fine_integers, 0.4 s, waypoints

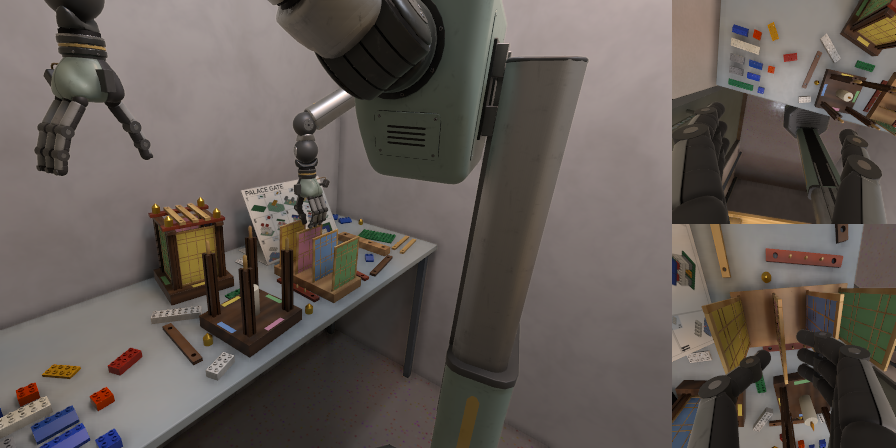R 472 -293 210, -9 2 -100, -98 20 10, 30, tips 0 -25 145, 23 23 147, 0 23 146, -23 23 147. L 503 312 497, 1 0 -100, 0 -100 0, 126, tips 0 76 145, 23 -74 147, 0 -74 147, -23 -74 147. Base. Camera -96 644 604, 42 -84 -34, -89 -46 4
47218,-29349,21042,19501,-23867,-1191,3018,0,-2470,14504,2303,2304,14665,0,2318,14640,-2303,2298,14670,50323,31217,49737,31380,-2,135,12610,0,7574,14486,2303,-7404,14655,0,-7404,14655,-2303,-7404,14655,0,0,0

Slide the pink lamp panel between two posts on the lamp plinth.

46826,-29452,18285,19388,-23941,-1208,1945,0,-1961,14504,2303,1794,14666,0,1818,14640,-2303,1788,14670,50312,31187,49745,31377,-3,134,12610,0,7574,14486,2303,-7404,14655,0,-7404,14655,-2303,-7404,14655,-6,-10,-1
